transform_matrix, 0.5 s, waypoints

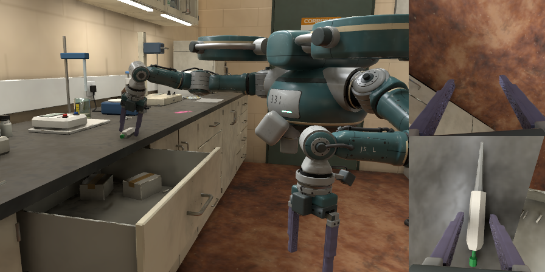R 420 -482 923, 6 -39 -92, -79 55 -28, 45. L 309 289 786, 0 0 -100, 0 100 0, 80. Camera 802 730 1152, -49 -85 -20, -87 50 1
right matrix: -0.611 -0.790 0.056 0.420 -0.743 0.548 -0.386 -0.482 0.274 -0.277 -0.921 0.923; gripper: 0.045
left matrix: -1.000 0.000 0.001 0.309 0.000 1.000 -0.001 0.289 -0.001 -0.001 -1.000 0.786; gripper: 0.080

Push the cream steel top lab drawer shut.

right matrix: -0.610 -0.791 0.052 0.414 -0.743 0.548 -0.383 -0.471 0.275 -0.273 -0.922 0.968; gripper: 0.046
left matrix: -1.000 0.000 0.000 0.308 0.000 1.000 0.000 0.290 0.000 0.000 -1.000 0.786
